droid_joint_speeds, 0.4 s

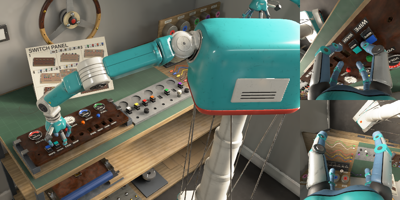R joints 79 47 -46 112 99 -112 -8, 387 -159 473, 0 0 -100, 0 100 0, 126, tips 0 -73 123, 72 0 123, 0 72 123, -72 0 123. L joints -45 77 -7 63 119 -47 -114, 25 744 94, 6 -9 -99, -59 80 -11, 62, tips 0 43 126, 33 0 123, 0 -33 123, -33 0 123. Torso joints 682. Base. Camera -996 509 1111, 78 -11 -62, -9 -99 6

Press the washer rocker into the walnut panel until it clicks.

[-0.01, 0.00, 0.00, 0.00, 0.00, 0.00, -0.01, 0.00, 0.000, 0.000, 0.000, 0.000, 0.000, 0.000, 0.000, 0.000, 0.000, 0.000, 0.000, 0.000, -0.12, 0.04, 0.12, 0.15, 0.09, -0.04, 0.01, 0.66, 0.000, -0.034, -0.006, -0.017, 0.000, 0.000, 0.000, 0.018, 0.000, 0.013, 0.000, 0.000, 0.000, 0.000, 0.000, 0.000]
